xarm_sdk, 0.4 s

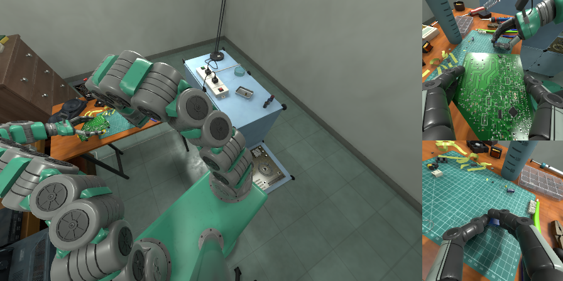R 758 -103 773, 80 2 -60, 21 -95 24, 3, tips 0 -12 144, 12 0 143, -12 17 147. L 769 92 845, 0 -81 -58, -100 1 -1, 102, tips 0 62 145, 12 -55 147, -12 -58 147. Camera -3 -46 1474, 36 -35 -87, -70 -71 0
right.set_servo_cartesian([757.9, -102.6, 772.7, 157.9, -49.4, 29.5])
right.set_gripper_position(22)
right.move_thumb(0.0, -12.2, 143.9)
right.move_index(11.5, -0.3, 142.9)
right.move_middle(-11.5, 16.5, 146.9)
left.set_servo_cartesian([769.1, 91.9, 845.2, -179.1, -54.2, -91.2])
left.set_gripper_position(685)
left.move_thumb(0.0, 62.1, 145.3)
left.move_index(11.5, -55.4, 146.7)
left.move_middle(-11.5, -57.9, 146.7)

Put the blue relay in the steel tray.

right.set_servo_cartesian([754.9, -106.4, 793.8, 157.9, -49.4, 29.5])
right.set_gripper_position(0)
right.move_thumb(0.0, -4.4, 140.5)
right.move_index(11.5, -0.3, 142.6)
right.move_middle(-11.5, 2.4, 141.4)
left.set_servo_cartesian([769.1, 92.1, 845.6, -179.1, -54.2, -91.2])
left.set_gripper_position(584)
left.move_thumb(0.0, 27.1, 145.3)
left.move_index(11.5, -37.4, 146.7)
left.move_middle(-11.5, -25.5, 147.8)
